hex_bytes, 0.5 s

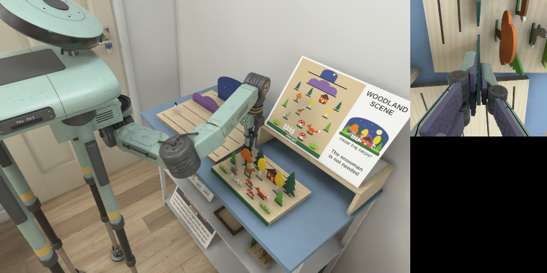R 173 701 824, -1 100 0, -81 -1 -59, 2. Base. Camera 824, 1 63 77, 100 -1 0

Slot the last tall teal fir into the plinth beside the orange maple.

7F67F8886800800800FFA800800800
